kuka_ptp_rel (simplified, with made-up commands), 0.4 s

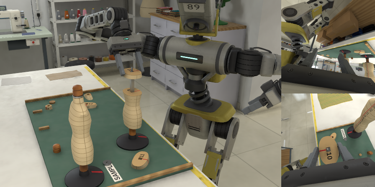R joints 117 47 -85 113 -71 67 12, 418 -62 287, 32 52 -79, 86 -51 0, 59. L joints 95 120 -87 135 -40 84 -75, 200 282 159, 1 -74 -67, 100 0 0, 65. Torso joints 378. Base. Camera 1236 532 613, -77 -52 -38, -56 83 0

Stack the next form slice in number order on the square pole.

R: PTP_REL {A1 -4.09, A2 2.11, A3 -4.69, A4 5.34, A5 -6.56, A6 -6.37, A7 1.61}
R: GRIP(54.9)
L: PTP_REL {A1 0.01, A2 0.05, A3 0.02, A4 0.00, A5 0.03, A6 0.04, A7 -0.03}
